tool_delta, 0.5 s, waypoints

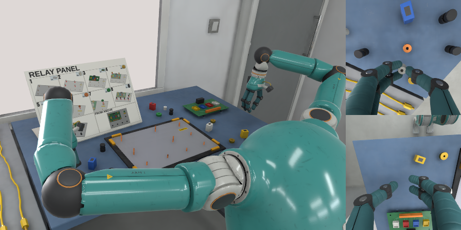R 387 504 1104, -1 100 0, -82 -1 -58, 21, tips 0 -19 145, 12 18 147, -12 18 147. L -282 560 675, -1 100 1, 88 1 -47, 4, tips 0 12 144, 12 -10 146, -12 -8 146. Base. Camera 623, 4 46 89, 100 -8 0

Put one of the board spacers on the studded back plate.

R500500500500500500501t500499501i500500500m500500500 L693568481500501540496t500491496i500508497m500508497
